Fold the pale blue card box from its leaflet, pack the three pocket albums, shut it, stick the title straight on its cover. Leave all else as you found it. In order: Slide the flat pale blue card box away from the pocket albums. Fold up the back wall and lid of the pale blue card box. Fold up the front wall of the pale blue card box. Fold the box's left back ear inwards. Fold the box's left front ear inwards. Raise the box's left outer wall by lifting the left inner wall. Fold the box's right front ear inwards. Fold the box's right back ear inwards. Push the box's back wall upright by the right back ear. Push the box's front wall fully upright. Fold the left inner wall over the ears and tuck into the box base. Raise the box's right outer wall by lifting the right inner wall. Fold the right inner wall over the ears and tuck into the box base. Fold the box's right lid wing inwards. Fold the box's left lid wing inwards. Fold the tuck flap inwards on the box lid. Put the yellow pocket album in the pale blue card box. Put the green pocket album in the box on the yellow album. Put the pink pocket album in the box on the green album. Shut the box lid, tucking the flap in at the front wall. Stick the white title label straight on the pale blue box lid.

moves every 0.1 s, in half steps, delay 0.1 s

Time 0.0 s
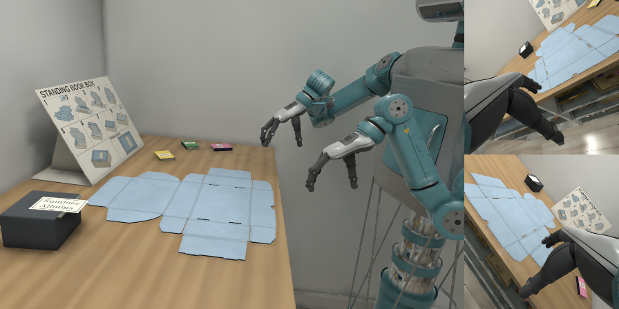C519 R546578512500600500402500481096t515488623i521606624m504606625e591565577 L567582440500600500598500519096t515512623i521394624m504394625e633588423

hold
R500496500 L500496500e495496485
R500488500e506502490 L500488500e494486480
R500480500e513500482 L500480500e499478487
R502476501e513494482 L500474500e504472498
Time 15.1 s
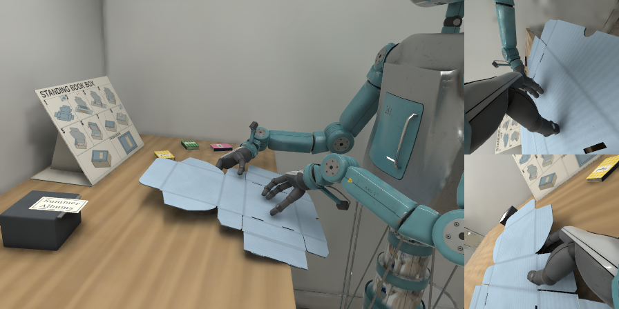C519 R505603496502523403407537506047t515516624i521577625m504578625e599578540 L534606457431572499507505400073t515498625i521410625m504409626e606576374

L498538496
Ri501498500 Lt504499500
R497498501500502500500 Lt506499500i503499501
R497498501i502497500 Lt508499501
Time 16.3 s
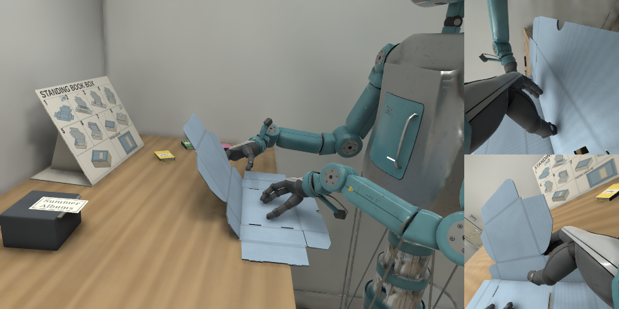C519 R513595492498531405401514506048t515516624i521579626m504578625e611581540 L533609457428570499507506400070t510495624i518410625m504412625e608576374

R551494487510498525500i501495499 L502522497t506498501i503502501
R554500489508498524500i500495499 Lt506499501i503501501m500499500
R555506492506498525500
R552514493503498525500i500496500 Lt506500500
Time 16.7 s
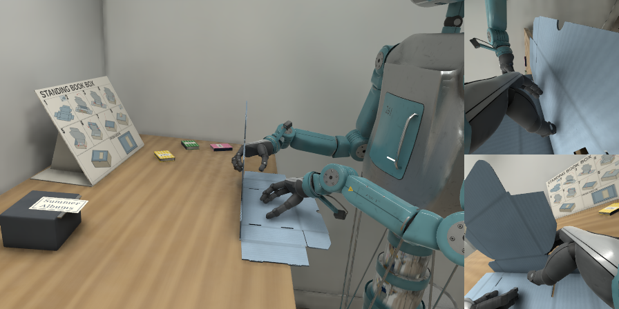C519 R522593491493537407400497507047t515516624i522577625m504578625e621583540 L533609457428570500507506400070t509495624i517410625m504411625e608576374

R549520493501498524500e555498506 Li504500500
R545522496501498522500i500497500m500498500e549496509
R542524498501498517500i499498500m500497500e540496500 Lm500499500
R530520498501498510500i499499500m500496500 Lt506501501
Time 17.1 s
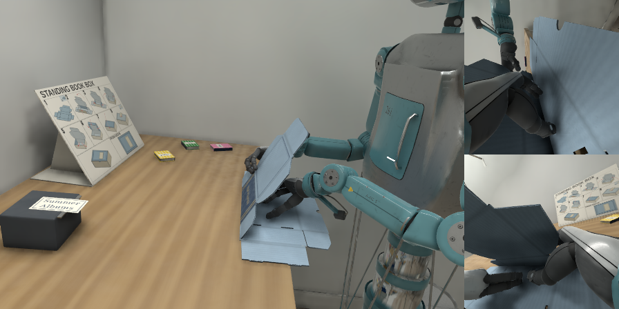C519 R532596490487537408402479506047t515516624i522575625m504581625e633583540 L533609457428570500507507400070t509495624i517410625m504410625e608576374

R515514498i499501500m500495499
R504508498500500500500i500503500m501494499
Rm501493499
Ri500503500
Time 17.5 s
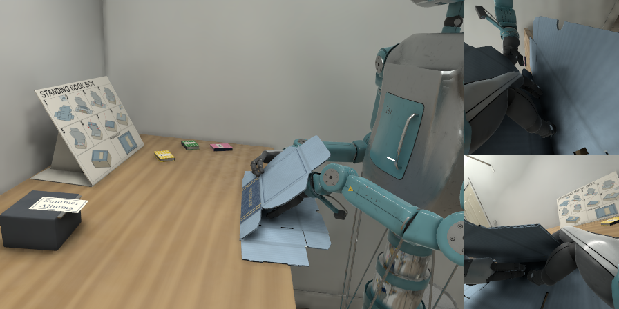C519 R535598489485536408404474506047t515516624i521575625m504581626e636582539 L533609457428570500507506400070t509495624i517410625m504410625e608576374

R493502500500498496500m500493499
R480494502500498488500i500501500
R468488501500498486500
R463486503501498484500
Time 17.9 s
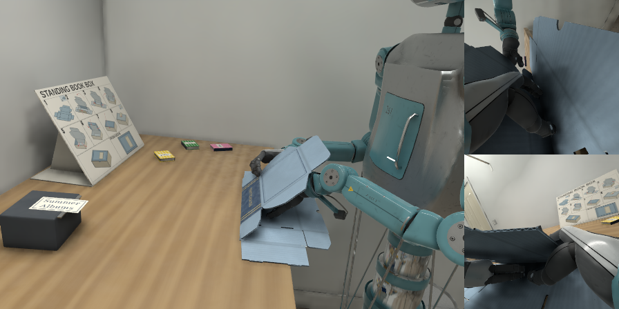C519 R534597489487536408403477505046t515516624i521578625m505576625e634582540 L533609457428570499507506400070t509495624i517410625m504410625e608576375

R461490502499498483500m499499499
R463492503499500483500m499500499
R463494503499500483500m499501500
R463496503499500483500
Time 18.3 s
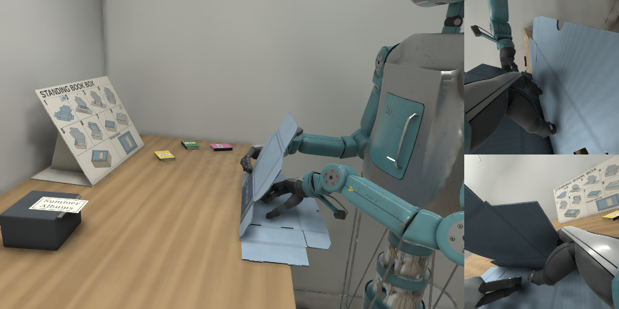C519 R526594490492537407401489504045t515516624i521578625m504574624e625582544 L533609457428570500507506400070t509495624i517410625m504410625e608576375

R463498503496500483500m500501500
R466502502496500483500m500501500
R465506504496500483500
R465508504493500484500m500501501
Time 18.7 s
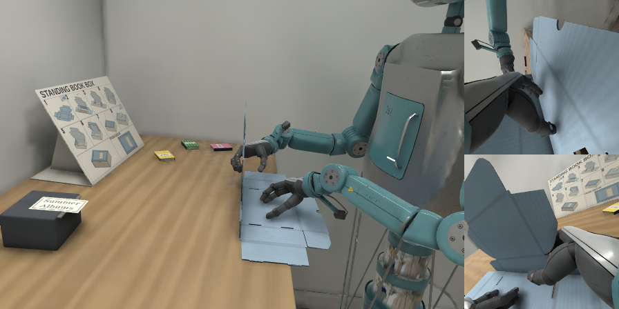C519 R519594490497535407400501504046t515516624i521578625m504576625e616581545 L533609457428570499507506400070t509495624i517410625m504410625e608576375

R467508508492502486500
R470508514494502487500
R476502534496502491500 L502506494497498493500
R485494561 L504480490498494492500
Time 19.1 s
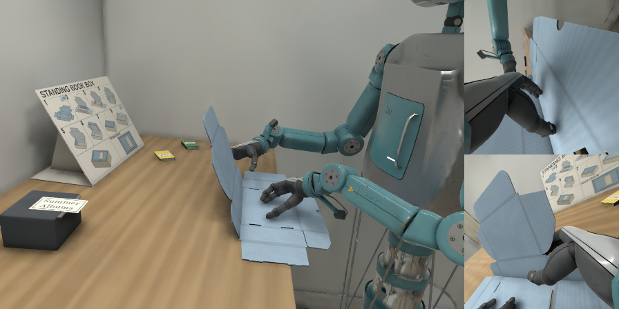C519 R513595492500531405401512504047t515516624i521578625m504577626e608580544 L533609457428570499507506400070t509495624i517410625m504410625e608576375

R494488581 L510460485500488486500e502502501
R500484590500500500500 L517452477504480479500t502502500i501500500
R517482582 L521462471506474475500
R546480562 L519470467506472475500
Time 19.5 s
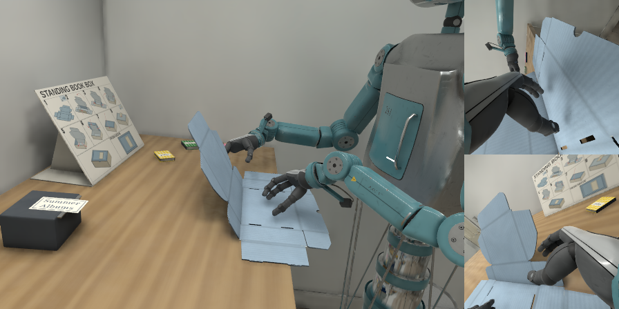C519 R511593508500530405401514505047t515516624i521578625m504577626e607577552 L535603454436576494516506401071t515496625i521410625m504410625e608576374

R564480541 L519474467504472474500
R565482524 L520474468505472473500
R545490512 L518474468506474475500
R521496504 L518476468506474475500
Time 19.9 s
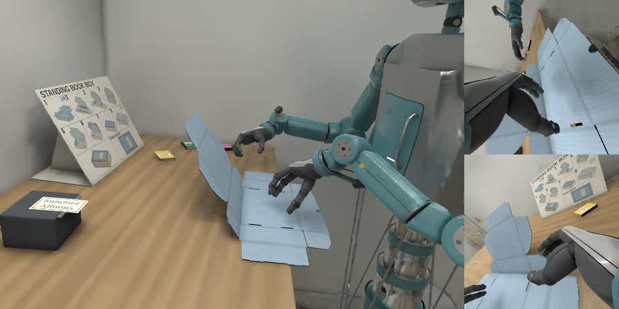C519 R522589517500531405401514505047t515516624i521578625m504577626e618576559 L540597446453587486537505407073t515497625i521409625m504410625e610577375

L513482475503480481500
L506492487501490491500
L499498497
hold
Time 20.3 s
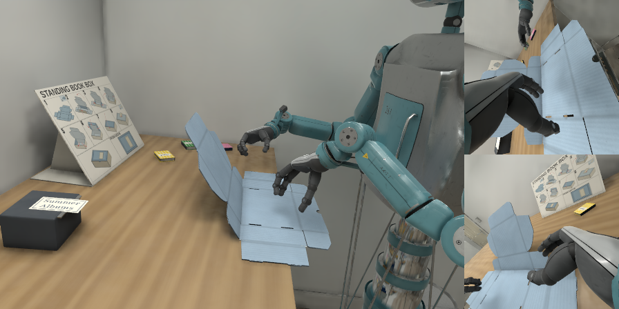C519 R525588518500530405401514505047t515516624i521578625m504577626e621576560 L543594441467593483549502413073t515497625i521409625m504410625e609577376

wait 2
B499500500
B491503496
B476507489
L506498499 B463511484
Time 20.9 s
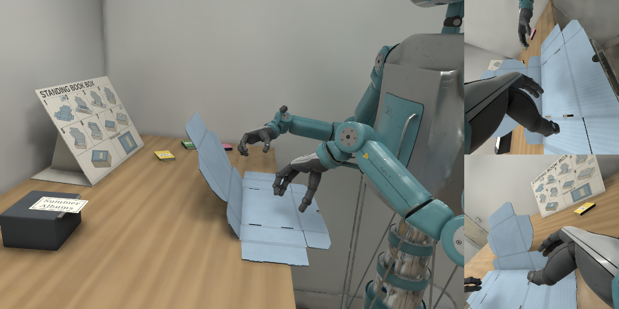C519 R526588518500530405401514505047t515516624i521578625m504577626e623576559 L544594441467593483549501413073t515497625i521409625m504410625e610577376

B458512482
B462511484
B476507489
hold
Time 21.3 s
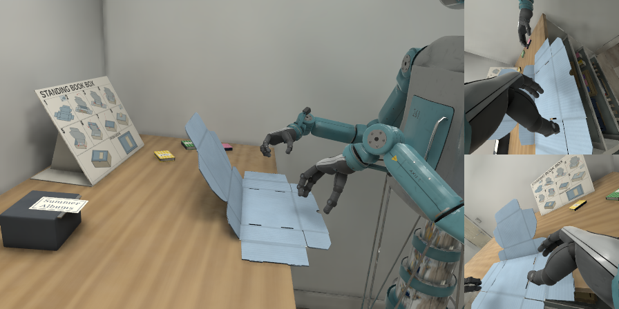C519 R546588519495530405401514510047t515516624i521578625m504577626e644576555 L561593441466593485545502411073t515497625i521409625m504410625e622577373

hold
hold
hold
hold
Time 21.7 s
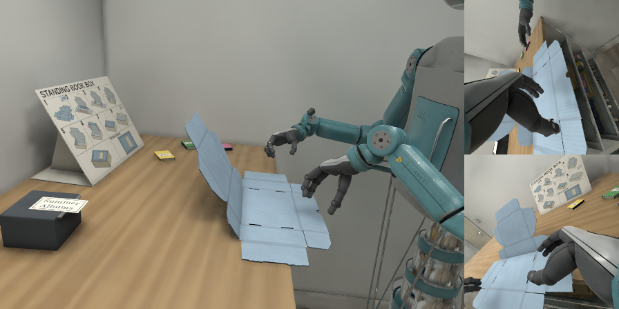C519 R548588519494530405402514511047t515516624i521578625m504577626e647576555 L561594441466593485544502410073t515497625i521409625m504410625e624577372

hold
hold
R493502489509490508500 L492500486512492500500t500496500i500505500m500505500
R489504476516480515500 L488498471524482503500t500491500i500511500m500510500
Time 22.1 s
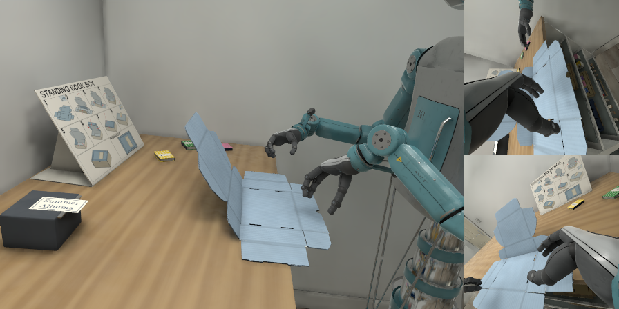C519 R548588519494530405402514511047t515516624i521578625m504577626e647576555 L562594441466593485544502410073t515497625i521409625m504410625e624577372

R483506470522476518500 L486500463528478504500t500489500i500512500m500512500
R484508469523476519500 L486498463528478504500t500490500i500506500m500505500
R486508470522476521500 L483498463528478504500t500497500i500504500m500504500
R486508470520476520500 L483500463530478505500t500497500
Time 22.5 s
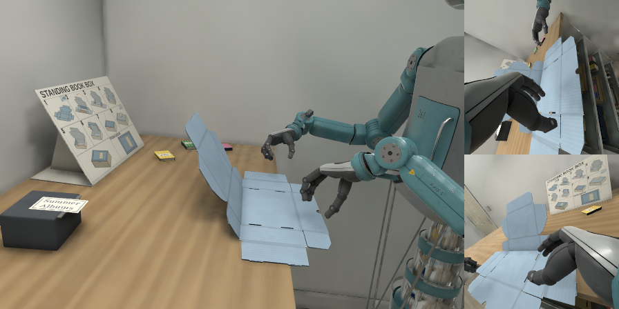C519 R545590514504544410400501496047t515516624i521578625m504577626e639575555 L559593435466594498556519419052t515487625i521421625m504420625e633577366

R486508470520476520500 L486500463530478505500i500503500
R486506470523476519500 L486500465530480505500t501487498i500509499m500505499
R486506470523476519500 L490502470530480505500t500498500i500502500m500501500
R484506469522476521500 L495504478530480505500t500501500i500498500
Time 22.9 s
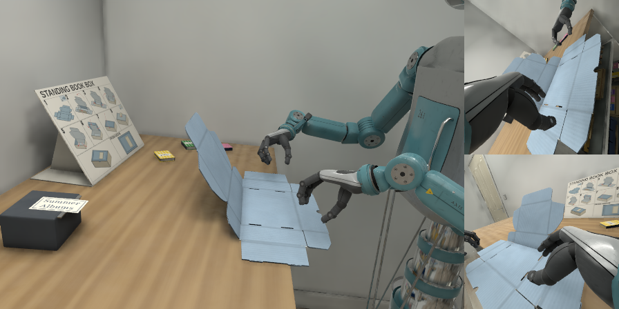C519 R543592508512559420403489477047t515516624i521578625m504577626e631574554 L555593428462592513567537435044t515483624i521424625m504423625e643576362

R485508467520476520500 L508508495527482505500
R487508468522476518500 L522512518525486509500m500499500
R486508470523476519500 L539518543517492511500
R487506468522476521500 L549520564510498511500t500501500
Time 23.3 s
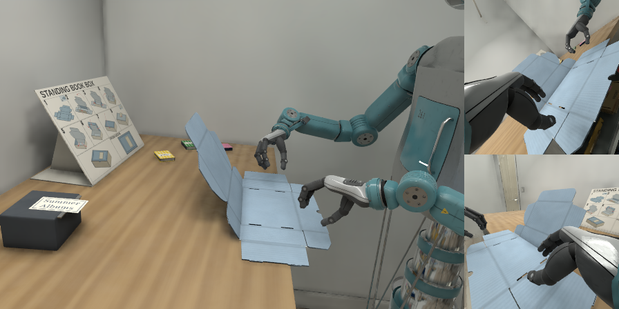C519 R540594501516573433411481458047t515516624i521578625m504577626e623572552 L556594427456586527572551454045t515483624i521423625m504423625e655577366

R487508468520476520500 L553520574507502511500
R489508469522476518500 L552526571506504509500
R487508468523476519500 L538538552504502505500
R487508468522476521500 L519548531502502504500
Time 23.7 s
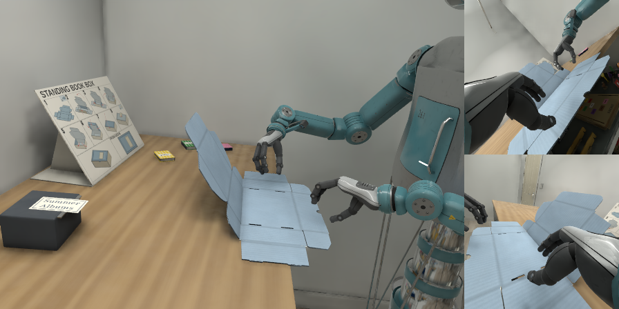C519 R537596495515585449424477439047t515516624i521578625m504577626e616570549 L567599442450580532568560457046t515484624i521423625m504423625e668578378

R488508466520476520500 L500554514
R488508466522476518500 L485550505
R489508469523476519500 L468530501
R489510469522476521500 L460510500
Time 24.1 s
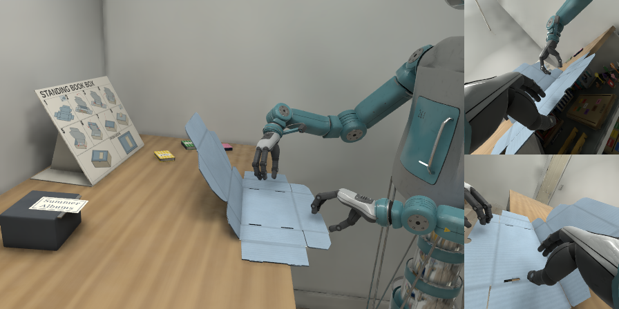C519 R534599489510594466440479423047t515516624i521578625m504577626e609567545 L568609446448579533566561457046t515484624i521423625m504423625e668579380

R490510468520476520500 L471502501
R490508468520476520500
R490508468522476521500
R490510468522476521500
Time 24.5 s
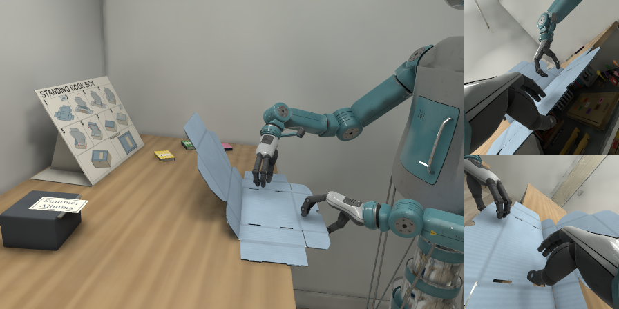C519 R531601483501598483457485411047t515516624i521578625m504577626e604565541 L562611446449579533567561457047t515484624i521423625m504423625e663580380

R490512468522476518500
R490514470522478518500
R493520477516482515500
R495528485511488512500
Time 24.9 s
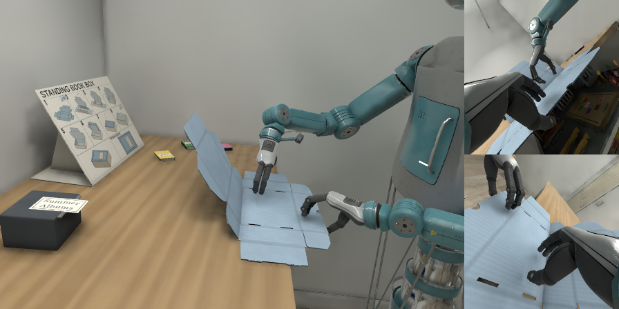C519 R529603477488599498475495403047t515516624i521578625m504577626e599563536 L562611446449579533567561457047t515484624i521423625m504423625e663580381

R498534492506494506500
R500534496 L498496499
R500524500 L496478500
L488460500
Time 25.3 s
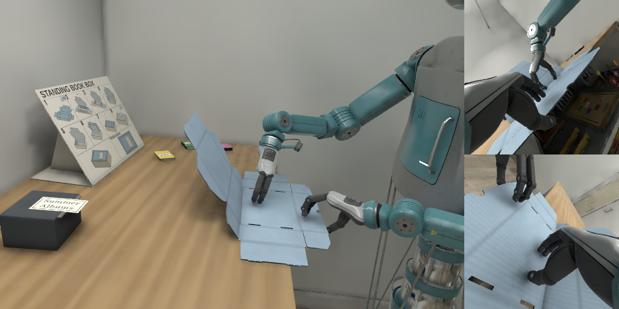C519 R528608474482598502481498402046t515515624i521576625m504577626e598563533 L563610446449579533567561457047t515484624i521423625m504423625e663580380

Rt501501501 L481448500
R501522506i500503501 L476444501
Ri501503501 L466446502t499495500
Rt501501501 L456454503
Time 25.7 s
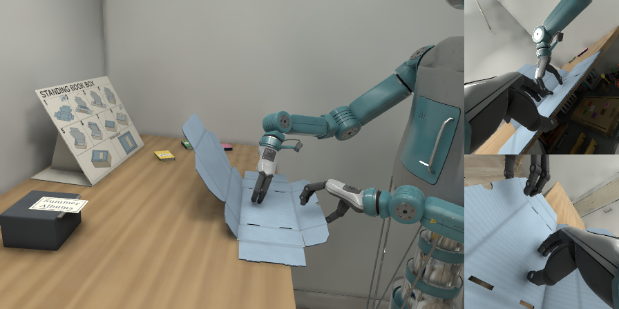C519 R527608474482598502481499402046t515515624i521576625m504577626e598563533 L560601446449579533567561457051t515488625i521423625m504423625e661581381

Ri501504501 L446466504t500493499
Rt501501500 L441478503t500491499
Rt501500500 L441494503t500489499
Ri502503501 L444506503t500489499
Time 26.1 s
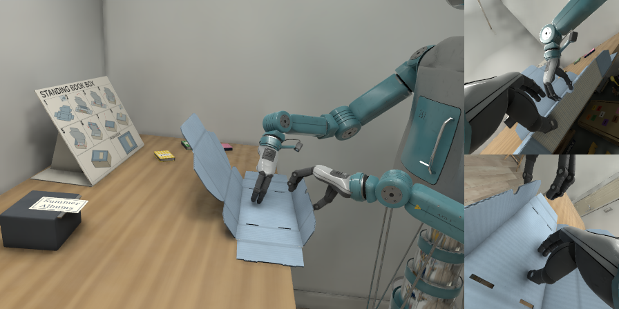C519 R527608474482598503481499402046t515517625i520577625m504577626e598563533 L550593447449579533567561457052t515490624i521423625m504423625e650583383

L450516501t500489499
Ri502504501 L457520501t500489499
L473516502
Lt498491500
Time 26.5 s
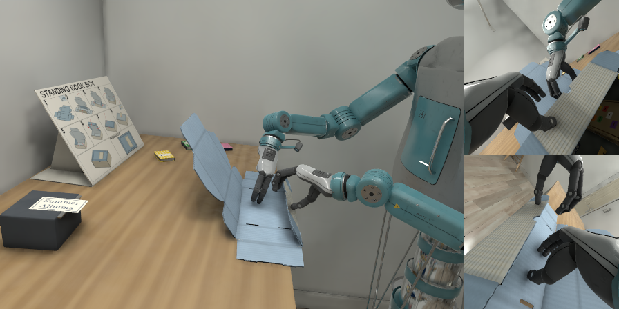C519 R527608474482598502481498402046t515517625i521577626m504577626e598563533 L540595447449579533567561457047t516484624i521423625m504423625e641583383

hold
Rt500499500 L496506500t498496500
Ri502504500 Lt498498500
Lt498500500
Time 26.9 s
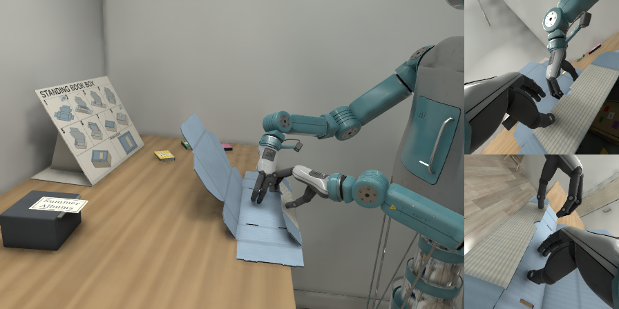C519 R527608474482598502481498402046t515517624i521577626m504577626e598563533 L539595447449579533567561457041t516479624i521423625m504423625e640583383

L501506498t498501500
L518496497500502500500t498502500e518500495
L536490495500506500500t498503500e531498484
L549494493t498504500e544496483
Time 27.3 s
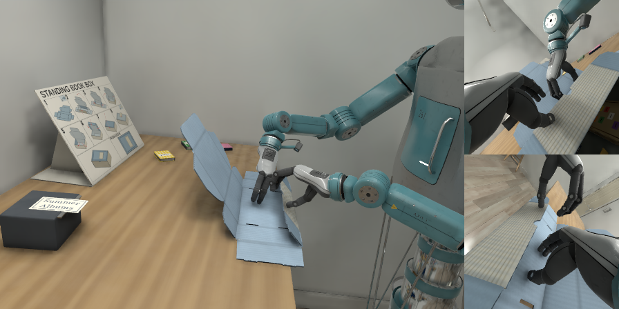C519 R527608474482598502481498402046t515516624i521578625m504577626e598563533 L541594447449579534566562457041t515479624i521423625m504423625e641583383

Rt501498501 L556502493t498504500
L555512495t499503500
L547516497t500503500
L527514498t501501500
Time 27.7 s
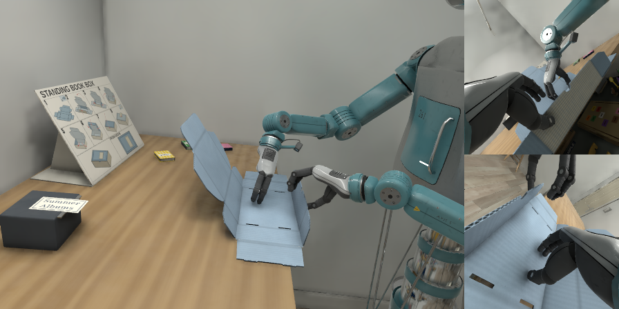C519 R527608474482598502481499402046t515516625i521578625m504577626e598563533 L552594446449579535565562456045t514483624i521423625m504423625e652582380

Rt501498500 L509506501
Lt501500500
Ri501502501
hold
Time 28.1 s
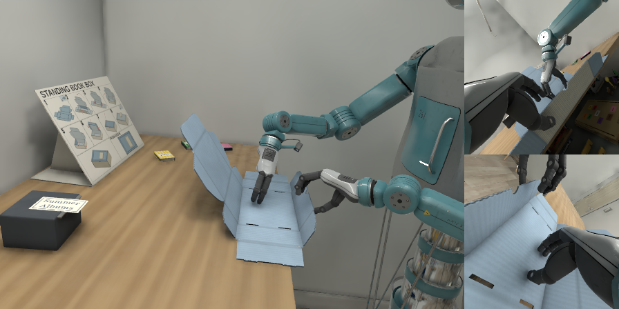C519 R527608474482598502481499402047t515516624i522578625m504577626e598563533 L556596446449579535565562456047t515484624i521423625m504423625e656581379

hold
L497502501
L496504500
Ri500503500
hold
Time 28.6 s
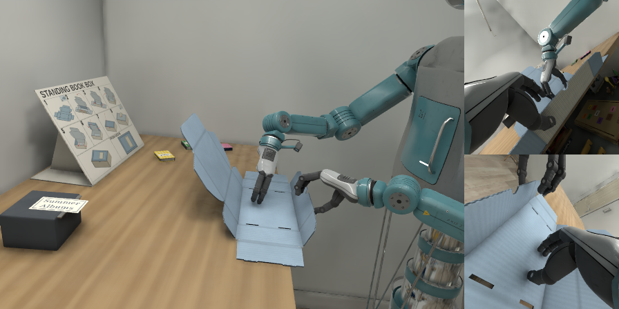C519 R527608474482598502481498402047t515516624i521578626m504577626e598563533 L556596446449579535565562456047t515484624i521423625m504423625e656582379

hold
L501490479503496488500
L502480459509490475500
Ri501502501 L504476448512486470500
L503476447513484468500
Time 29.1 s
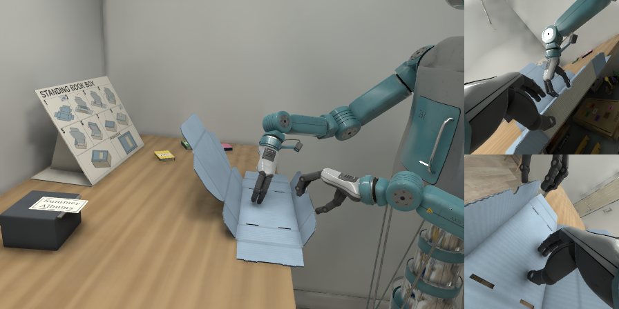C519 R527608474482598502481498402047t515516624i521578625m504577626e598563533 L557594441455582536572557460047t515484624i521423625m504423625e656581378

L494480446515484469500
R503524507502500497500 L476488447518484471500
L455500451522484476500
Ri501502500 L436510455526484481500
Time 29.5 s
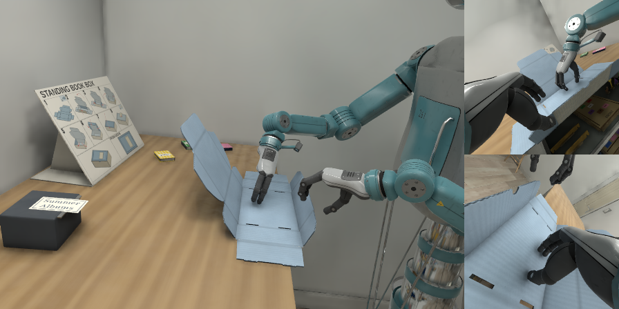C519 R527608474482598501482498402047t515516624i521578626m504577626e598563533 L556590430470586541587543475047t515484624i521423625m504423625e654581376

L425516458530484483500
L421520457528482485500
L421520457528482485500
L421520460530482486500
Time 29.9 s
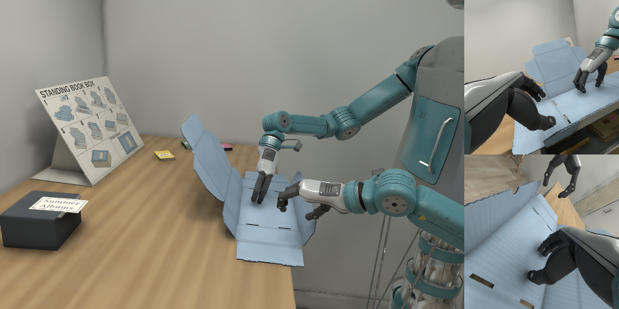C519 R527608474482598502481498402047t515516624i521578625m504577626e598563533 L540593420475579556594532496047t515484624i521423625m504423625e640581374

L421522460530482486500
Rt502498500 L421522460528482485500
L419522460527484487500e435492516
L415520466526484488500
